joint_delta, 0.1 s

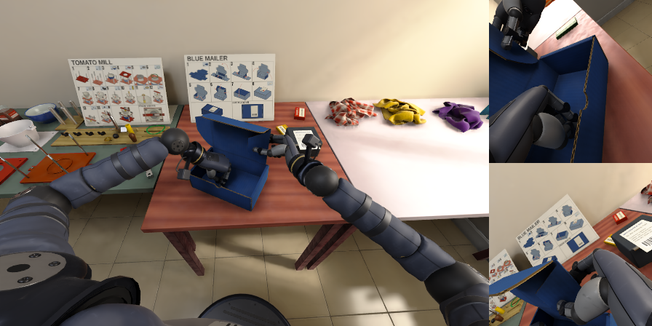R joints 47 26 -62 109 12 -38 122, 556 93 150, 15 95 -26, 99 -15 0, 19, tips 15 19 124, 24 53 125, 6 52 125, -10 41 65, -21 40 58. L joints 38 58 -44 113 80 -63 -23, 471 204 15, 1 -1 -100, -46 89 -1, 0, tips 15 -50 118, 24 -43 123, 6 -35 121, -10 -42 60, -22 -41 55. Torso joints 610. Base. Camera 124 21 522, 66 19 -73, 28 -96 0

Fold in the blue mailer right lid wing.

R502498499494503502499485t501510499i499493498m500494498r500500499l500499499 L493496493489493506491500t494506501i506491504m494486508r500500500l500500500 B500500500
